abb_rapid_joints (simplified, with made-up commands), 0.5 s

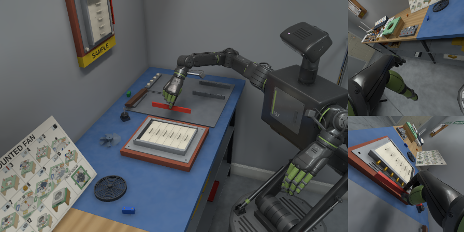R joints 123 103 -112 113 103 -56 -39, 403 -430 899, 28 -6 -96, 72 67 17, 0, tips 15 37 124, 16 55 125, 7 44 66, -9 40 59, -20 38 54. L joints 102 87 -62 140 92 -93 53, 320 300 1001, 0 0 -100, -100 0 0, 96, tips 15 12 123, 21 -106 124, 4 -106 125, -13 -107 122, -28 -104 102. Torso joints 291. Base. Camera 976 776 1744, -36 -74 -56, -89 46 -3
T_ROB_R: MoveAbsJ [122.9,103.3,-112.3,112.6,103.3,-56.1,-39.2], v10, fine, tool0;
T_ROB_R: g_MoveTo 0.0;
T_ROB_R: Set_thumb [14.8,37.0,123.7];
T_ROB_R: Set_index [16.2,54.8,125.2];
T_ROB_R: Set_middle [6.7,44.0,66.1];
T_ROB_R: Set_ring [-9.4,40.0,59.0];
T_ROB_R: Set_little [-20.4,37.8,54.0];
T_ROB_L: MoveAbsJ [102.0,86.8,-61.6,139.6,91.8,-93.3,52.5], v10, fine, tool0;
T_ROB_L: g_MoveTo 96.0;
T_ROB_L: Set_thumb [15.1,12.0,123.1];
T_ROB_L: Set_index [21.1,-105.7,124.2];
T_ROB_L: Set_middle [4.0,-106.2,125.3];
T_ROB_L: Set_ring [-12.5,-106.9,121.5];
T_ROB_L: Set_little [-28.1,-104.4,102.2];
Set_torso [291.4];
Set_base [0.0,0.0,0.0];

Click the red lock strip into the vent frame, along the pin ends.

T_ROB_R: MoveAbsJ [120.1,99.5,-115.3,119.9,95.5,-47.2,-27.4], v150, fine, tool0;
T_ROB_R: Set_thumb [16.1,49.3,119.5];
T_ROB_R: Set_index [18.1,43.1,120.8];
T_ROB_R: Set_middle [6.6,43.9,66.7];
T_ROB_R: Set_ring [-9.6,40.2,58.6];
T_ROB_R: Set_little [-19.9,37.7,54.1];
Set_base [0.0,0.1,0.0];
